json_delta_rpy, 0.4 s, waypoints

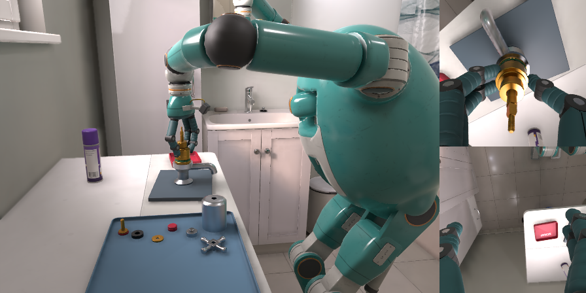R 275 -343 329, 0 0 -100, 0 100 0, 126, tips 0 -75 146, 12 74 147, -12 74 147. L 492 26 110, 0 0 -100, 55 83 0, 32, tips 0 25 145, 12 -23 146, -12 -24 146. Base. Camera 469 931 374, -8 -96 -28, -100 9 0

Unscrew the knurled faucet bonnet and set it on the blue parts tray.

{"right": {"position": {"x": -0.2, "y": -0.1, "z": -0.1}}, "left": {"position": {"x": -0.7, "y": -1.3, "z": 0.7}, "rotation": {"roll": 0.0, "pitch": 0.0, "yaw": 31.0}, "grip": 0.29, "thumb": {"thumb_x": 0.0, "thumb_y": 3.2, "thumb_z": 0.3}, "index": {"index_x": 0.0, "index_y": -3.0, "index_z": 0.3}, "middle": {"middle_x": 0.0, "middle_y": -3.0, "middle_z": 0.3}}}
